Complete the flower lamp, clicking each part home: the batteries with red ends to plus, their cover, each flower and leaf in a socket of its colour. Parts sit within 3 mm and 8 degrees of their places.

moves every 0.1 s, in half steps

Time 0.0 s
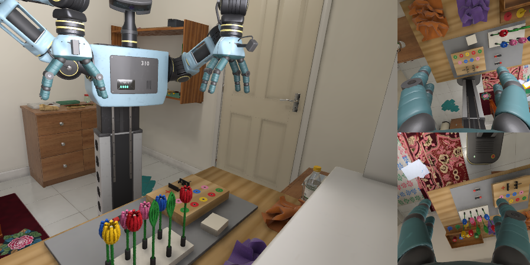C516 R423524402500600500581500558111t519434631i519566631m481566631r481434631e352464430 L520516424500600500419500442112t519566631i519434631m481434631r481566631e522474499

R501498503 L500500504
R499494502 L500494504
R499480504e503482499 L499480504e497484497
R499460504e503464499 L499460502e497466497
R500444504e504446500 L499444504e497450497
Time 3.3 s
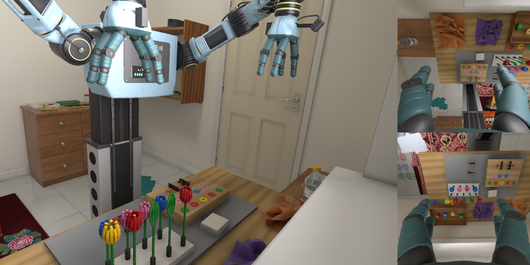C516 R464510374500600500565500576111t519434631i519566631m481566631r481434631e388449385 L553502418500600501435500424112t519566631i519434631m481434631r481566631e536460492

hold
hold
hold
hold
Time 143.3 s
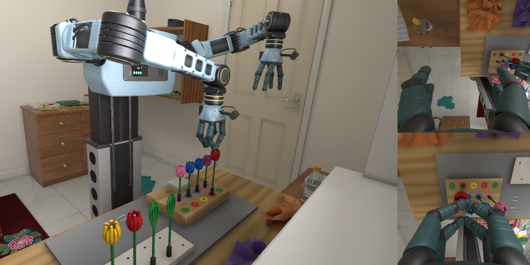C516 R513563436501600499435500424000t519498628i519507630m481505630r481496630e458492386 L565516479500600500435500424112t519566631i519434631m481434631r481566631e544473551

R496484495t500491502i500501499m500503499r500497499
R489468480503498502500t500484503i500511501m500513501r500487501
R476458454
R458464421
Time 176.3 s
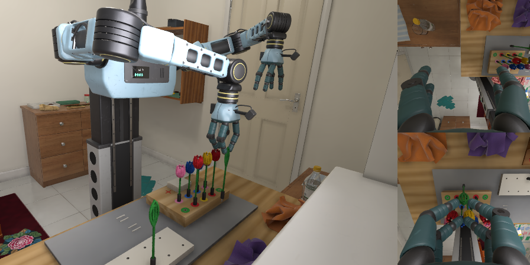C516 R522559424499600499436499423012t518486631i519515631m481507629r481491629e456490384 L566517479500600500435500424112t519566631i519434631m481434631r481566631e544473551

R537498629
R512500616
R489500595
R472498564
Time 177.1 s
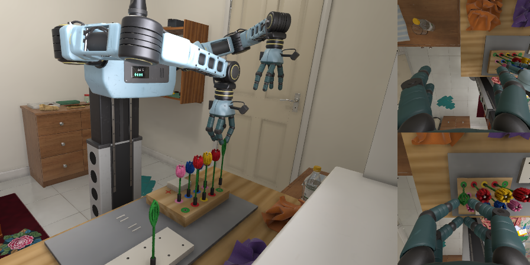C516 R521560446500600499436500423012t518486631i519515631m481507629r481491629e465491395 L566517479500600500435500424112t519566631i519434631m481434631r481566631e544473551

hold
R497502500
hold
hold
hold
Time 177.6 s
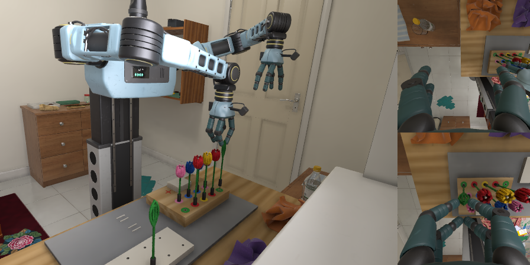C516 R521561446500600500436500423012t518486631i519515631m481507629r481491629e465492395 L566517479500600500435500424112t519566631i519434631m481434631r481566631e544473551

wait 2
R496500499
R496502499
hold
R498502499
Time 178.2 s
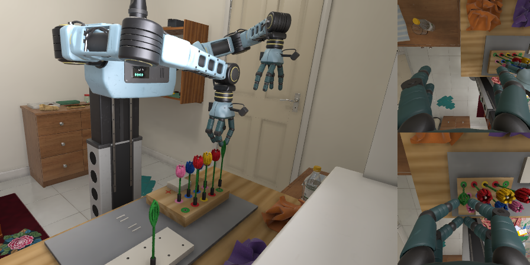C516 R521561446500600500436500423012t518486631i519515631m481507629r481491629e465492395 L566517479500600500435500424112t519566631i519434631m481434631r481566631e544473551

hold
R498502499
hold
R496504499
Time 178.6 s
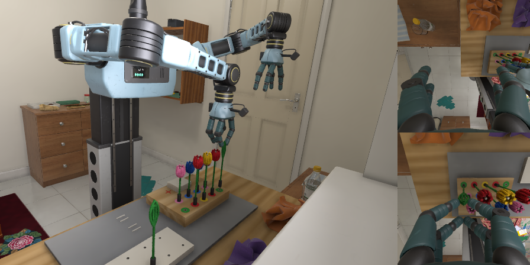C516 R521562445500600500436500423012t518486631i519515631m481507629r481491629e465492395 L566517479500600500435500424112t519566631i519434631m481434631r481566631e544473551

R496506499
R496510499
R497510500
R497508500501500498500
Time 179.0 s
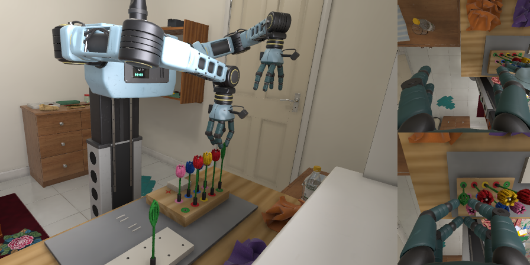C516 R521564445500600499436499423012t518486631i519515631m481507629r481491629e465493395 L566517479500600500435500424112t519566631i519434631m481434631r481566631e544473551

hold
Ri499492497
Ri499492497
Ri499492497
Ri499492497
Ri499492497
Ri499492497
Ri499492497
Ri499492497
Ri499492497
Ri499492497
Ri498492497
Ri498492497
Ri498492497
R496500499i498492497
R495506497i498492497
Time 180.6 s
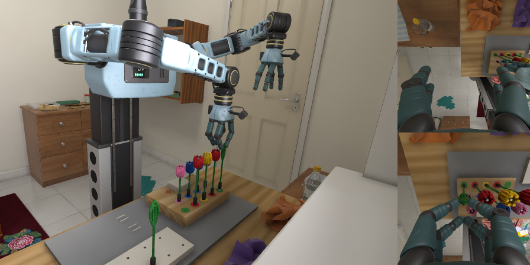C516 R521564445500600500436500423012t518486631i519515631m481507629r481491629e465493395 L566517479500600500435500424112t519566631i519434631m481434631r481566631e544473551

R495510497t500503499i499496499
Rt500499500i500499500
Rt500498500i500502500m500502500r500498500
Rt500496500i500504500m500505500r500495500
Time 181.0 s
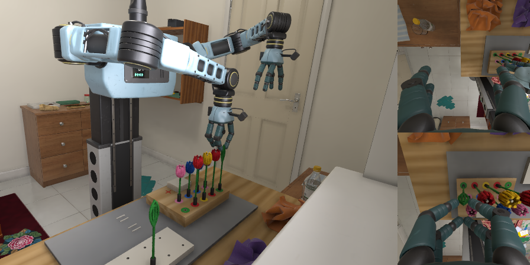C516 R521565445500600500436500423015t518484631i519516631m481507629r481491629e465494395 L566517479500600500435500424112t519566631i519434631m481434631r481566631e544473551

Rt500496500i500504500
hold
Rt500499500m500506501r500496501
Rm500506502r500496502
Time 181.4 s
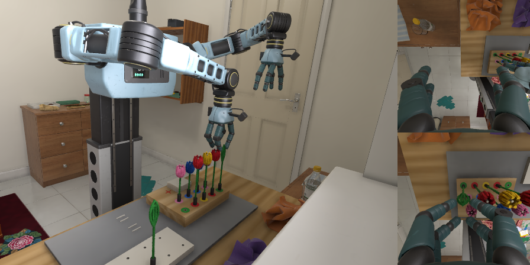C516 R521565445500600500436500423022t518480631i519519631m481512629r481486629e465494395 L566517479500600500435500424112t519566631i519434631m481434631r481566631e544473551

R497492500r500496501
R497482500m500503501
R497468500t500504500i500495500m500498501r500503501
R497458500m500497501r500502501
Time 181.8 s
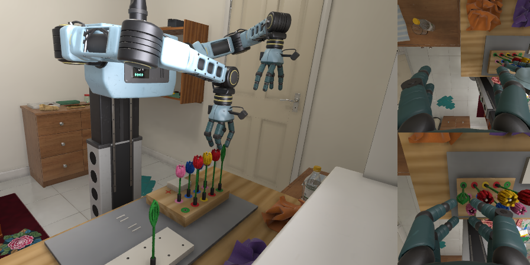C516 R521563445500600500436500423021t518481631i519519631m481516630r481483630e465493394 L566517479500600500435500424112t519566631i519434631m481434631r481566631e544473551

R497460500t500504500i500495500r500503501
Rt500504500i500495500m500496500r500504500
Rt500504500i500495500m500495500r500505500
Rt500504500i500495500m500495500r500505500
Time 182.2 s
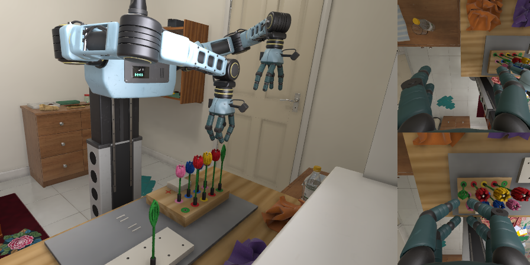C516 R521558445500600500436500423009t518487631i519512631m481512631r481488631e465491394 L566517479500600500435500424112t519566631i519434631m481434631r481566631e544473551

Rt500504500i500495500m500495500r500504500
Rt500504500i500495500m500495500r500505500
R496502499t500504500i500495500m500495500r500505500
R496504499t500505500i500496500
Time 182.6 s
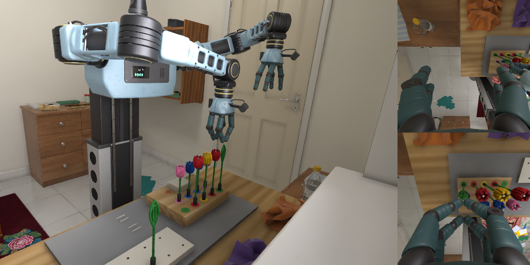C516 R521558445500600500436500423000t518492631i519507631m481507631r481493631e465491394 L566517479500600500435500424112t519566631i519434631m481434631r481566631e544473551

R497510498t500501500i500499499m500498499r500501499
R498516499t500509496i500485493m500485493r500515493
R497524500t500504498i500492497m500492497r500508497
R497530500t500507497i500488495m500488495r500512495
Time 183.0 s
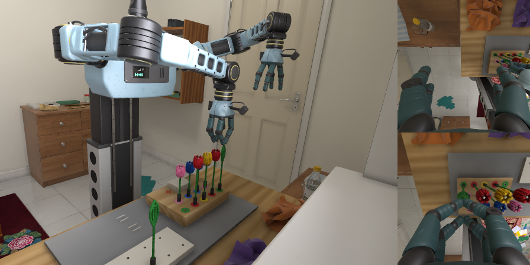C516 R521561445500600500436500423000t518494631i519505631m481505631r481494631e465492394 L566517479500600500435500424112t519566631i519434631m481434631r481566631e544473551

R496530499t500505498i500491496m500491496r500509496
hold
hold
hold
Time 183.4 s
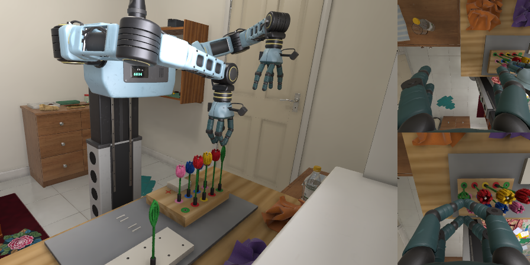C516 R521561445502600499436501423000t519495629i519506631m481505631r481494631e465492394 L565516479500600500435500424112t519566631i519434631m481434631r481566631e544473551

hold
hold
R497508498t500502500i500492497m500493497r500507497
R495492497t500501500i500498499m500498499r500502499
